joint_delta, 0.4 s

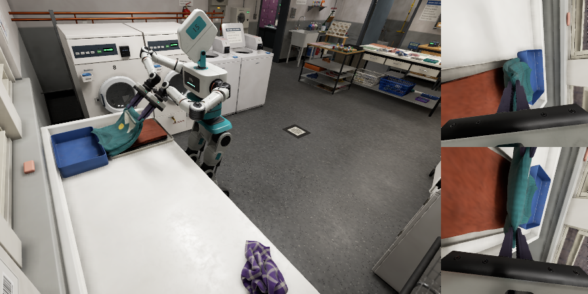R joints 116 33 -114 121 -127 71 8, 555 -115 1031, 75 0 -66, 66 0 75, 9. L joints 85 28 -80 117 -140 95 172, 554 76 1031, 75 0 -66, 66 0 75, 8. Torso joints 355. Base. Camera 944 1363 1731, -52 -64 -57, -80 59 6

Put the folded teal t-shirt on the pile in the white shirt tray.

R491501498532518514520497 L449497533529501542500499 T497 B500500500
